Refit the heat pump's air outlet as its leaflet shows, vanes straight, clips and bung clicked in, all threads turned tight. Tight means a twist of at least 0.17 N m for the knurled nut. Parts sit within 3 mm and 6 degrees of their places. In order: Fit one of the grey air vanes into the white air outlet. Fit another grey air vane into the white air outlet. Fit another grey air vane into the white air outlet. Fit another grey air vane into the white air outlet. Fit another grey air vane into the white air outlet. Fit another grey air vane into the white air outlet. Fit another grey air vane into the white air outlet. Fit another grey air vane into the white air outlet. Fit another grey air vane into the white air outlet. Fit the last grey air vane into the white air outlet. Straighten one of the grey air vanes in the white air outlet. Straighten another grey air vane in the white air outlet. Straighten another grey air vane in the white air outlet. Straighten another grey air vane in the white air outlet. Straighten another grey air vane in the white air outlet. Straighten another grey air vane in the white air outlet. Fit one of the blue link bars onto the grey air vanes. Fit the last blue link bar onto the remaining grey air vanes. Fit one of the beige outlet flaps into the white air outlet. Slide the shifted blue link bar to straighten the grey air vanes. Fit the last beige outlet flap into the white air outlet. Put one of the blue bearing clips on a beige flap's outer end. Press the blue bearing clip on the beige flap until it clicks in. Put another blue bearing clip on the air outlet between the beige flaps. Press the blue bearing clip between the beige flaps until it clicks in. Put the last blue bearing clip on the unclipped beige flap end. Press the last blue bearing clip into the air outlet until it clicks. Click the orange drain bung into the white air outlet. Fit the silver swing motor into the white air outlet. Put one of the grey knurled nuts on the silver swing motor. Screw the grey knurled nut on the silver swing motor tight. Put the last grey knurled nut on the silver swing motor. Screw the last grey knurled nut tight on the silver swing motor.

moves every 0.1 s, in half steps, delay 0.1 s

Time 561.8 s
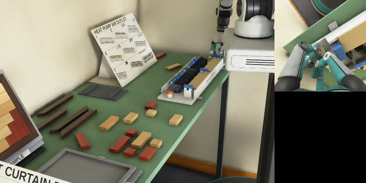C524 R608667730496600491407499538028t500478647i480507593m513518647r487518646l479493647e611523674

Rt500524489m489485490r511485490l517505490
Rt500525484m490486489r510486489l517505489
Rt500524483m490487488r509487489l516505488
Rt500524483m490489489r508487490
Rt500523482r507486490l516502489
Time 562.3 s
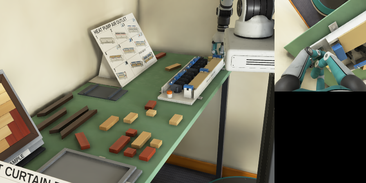C524 R609666730496600491407499538000t500497642i480507593m507504640r497508640l489500642e611523674

Rt500526474r507486489
Rt500521483
Rt500516488l516502489
Rt500515489
Rt500514489
hold
R495506498500502500500t500515489
R495504498499516498500t500516488
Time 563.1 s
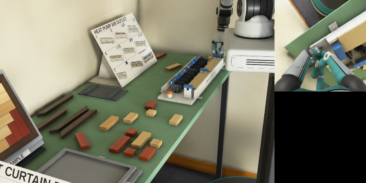C524 R609666730496600491408499538000t500496643i480507593m508503640r498507640l490499642e611523674

R495504498499532498500t500521484
R495506498498548497500t500526479
R495506498499560494500
R495506498499564494500t500526479
R493506499497564495500
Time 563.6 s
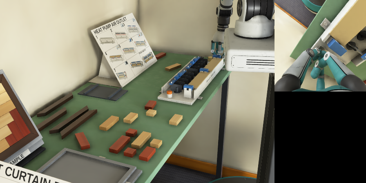C524 R609666730496600492429503570000t500497643i480507593m508503640r498508640l489500642e611523673

R493506499498560497500
R494506501498554497500
R494506501498544497500
R494506501499534498500
R494506501501520497500m488490489
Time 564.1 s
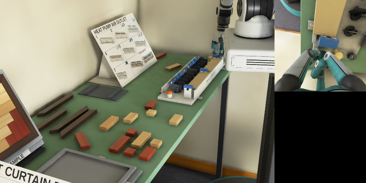C524 R609666729496600491471507596000t500498643i480507593m508504640r498509641l489501642e611523673

R494506501502510499500r506486489
hold
Rm488490490
R495506503
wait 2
R495506503501486502500l517501489
R495506503502472503500
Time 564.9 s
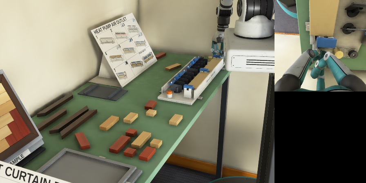C524 R609666729496600492474507596000t500499643i480507593m508504640r498509641l489501642e611522673

R495506503501478502500r506485490
hold
hold
Rt500514490m499506505r494501505l497494504
Rt500484504m505514506r489509506l489492505
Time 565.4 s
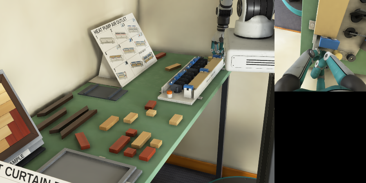C524 R609666729496600491462507592000t500499643i480507593m508504640r498509641l490501642e611523673

hold
R497506502t500484504
Rt500484502
Rm504509503
Rt500498498m506512505
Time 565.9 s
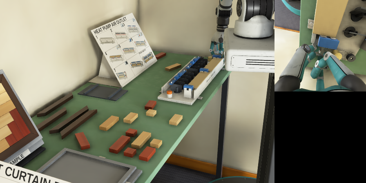C524 R608667730496600491462506592025t500478647i480507593m511514645r487518647l479494647e611523674

Rt500502499m507516506
Rt500502500m508518506
Rm508518505
Rm509514503
Rm510510503
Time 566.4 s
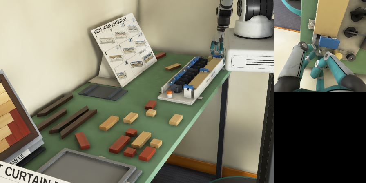C524 R609666730496600492462506592030t500477647i480507593m512522648r487518647l479493647e611523673

Rm510505502
R496500500500496500500m511501501
R495496498500488500500m511497500
R495490498501468502500m511495500
R497482499501450502500m509494500
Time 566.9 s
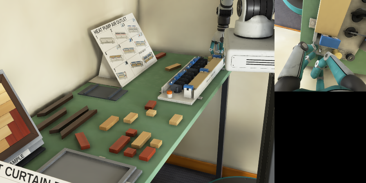C524 R608666730495600492452505588031t500477647i480507593m519517647r487518647l479493647e611522673

R502472508501454502500m501497501
R508464514501472502500m493501500
R511466515501488502500m491503500
R508470514
R504482507
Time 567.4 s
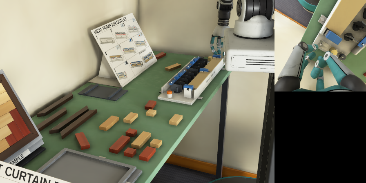C524 R610658733496600492433503574030t500477647i480507593m515518647r487518647l479493647e612519671

R501492502
hold
hold
R501500497500502500500i511496528m499501500
R499500498500506500500i534489549
R500500500502512499500i539487547
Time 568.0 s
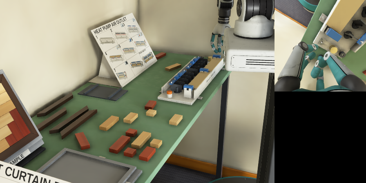C524 R610657734496600492434503575029t500477647i484505608m514518647r487518647l479493647e612519671

R500500500503518496500i532489528
R500502500503522496500i518494511
R499502503503526498500i507498503
R499502503503528498500
R499500503503530496500i501500500
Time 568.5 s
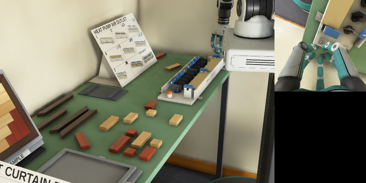C524 R610658735496600495450503587029t500477647i521493646m513519647r487518647l479493647e612519670

R499500503504530495500
R499502503505530497500
R498502501503528498500
R498502501503526496500
R500500500503524496500
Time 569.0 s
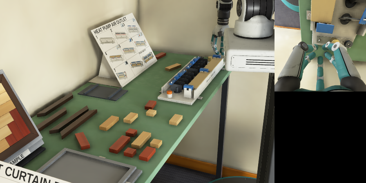C524 R610659736499600498475501597029t500477647i521493646m513519647r487518647l479493647e611518670

R500500500503520498500
R500500500502514499500
R500500500502508499500
R500498500500504500500
R499498498
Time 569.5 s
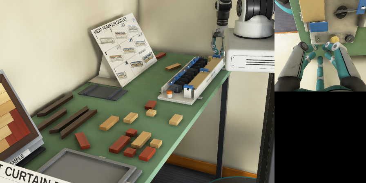C524 R610659736500600500489500599029t500477647i522493646m513519647r487518647l479493647e610518670

hold
hold
R497512502t500503500i499500500m499497499r501498500l502500500
R491522505t500506500i495501500m497495499r503496500l505501500
R493516504i492503500r503495500l508502500
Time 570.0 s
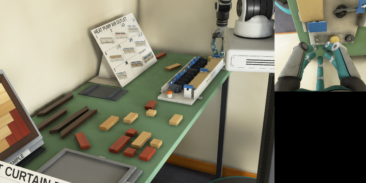C524 R609662737500600499490501599025t500480647i520493647m512517647r488517647l480494647e610521672

Rt500506500i495502500m497496500r503496500l505502500
Rt500506500i495502500m497496500r503495500l505502500
Ri496501500m497496500r503496500l504501500
Rt500503498i496501498m498497498r502497498l504501498
R497500499t500508495i488504493m493491494r507490493l512504493
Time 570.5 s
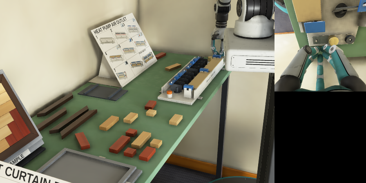C524 R609662737500600500490500599011t500487647i513496647m508511647r492511647l487496647e610521672

R490508503t500501500i499500500m499499500r501499500l501500500
R485518506t500499501
R492520498
R502514487
R515506485
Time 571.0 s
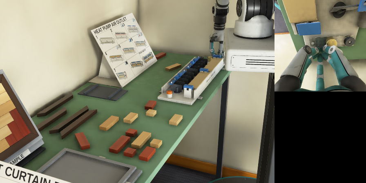C524 R607666738500600500490500599009t500488647i512496647m508511647r493510647l488496647e609523674

R523500487
R525498488
R523498485
R521498479
R518498474
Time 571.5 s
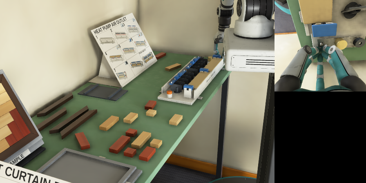C524 R613666733500600500490500599009t500487647i512496647m508511647r493510647l488496647e612522673

R512498473
R507498471
R508492477
R510486490
R503482510
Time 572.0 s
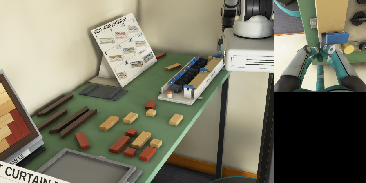C524 R616665728500600500490500599009t500487647i512496647m508511647r493510647l488496647e614518670

R493482532
R475488541
R462496539
R458506531
R462512519
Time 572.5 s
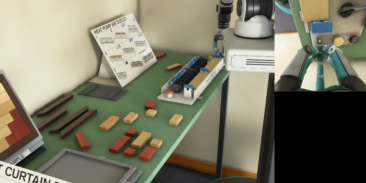C524 R610663737500600500490500599009t500487647i512496647m508511647r493510647l488496647e610522673

R479516500
R499514487
R515508485
R524500489
R526498490
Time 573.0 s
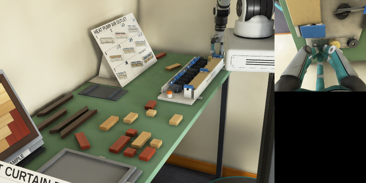C524 R609667736500600500490500599009t500487647i512496647m508511647r493510647l488496647e609523674

R525498484
R520498478
R518498474
R512498473
R507498471i499500500
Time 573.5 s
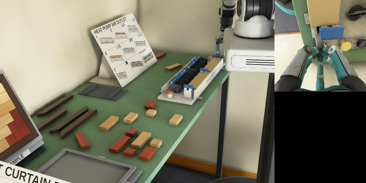C524 R615666731500600500490500599009t500488647i512496647m508511647r493510647l488496647e613521672

R506492478
R510484490
R503482510
R493482532
R475488541
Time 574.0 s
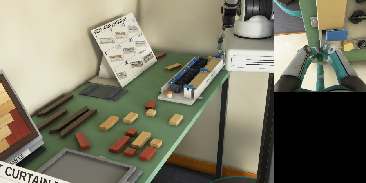C524 R616664730500600500490500599009t500487647i512496647m508511647r493510647l488496647e614518670

R463496541
R459506530
R464512518
R479516500
R498514488
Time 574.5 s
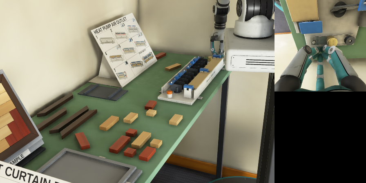C524 R607665738500600499490501599009t500487647i512496647m508511647r493510647l488496647e609523674

R515508485
R524502489
R525498488
R525498484
R521498479
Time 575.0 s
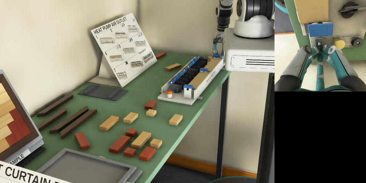C524 R612667735500600500490500599009t500487647i512496647m508511647r493510647l488496647e612522673

R516498475
R511498471
R507498471
R508492477
R509484488
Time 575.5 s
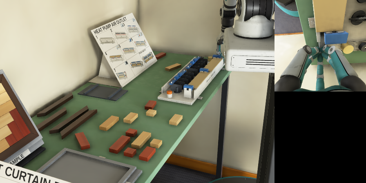C524 R615666729500600500490500599009t500488647i512496647m508511647r493510647l488496647e613520671

R502476499
R492472511
R490480510
hold
hold
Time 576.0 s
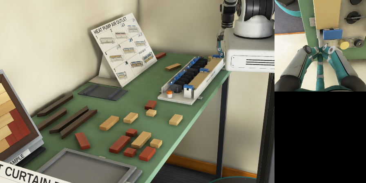C524 R615661729500600500490500599009t500488647i512496647m508511647r493510647l488496647e613517669

hold
R486492503
R472486507502498499500
R471490509502484499500
R480500509500472500500
R491502508500480500500
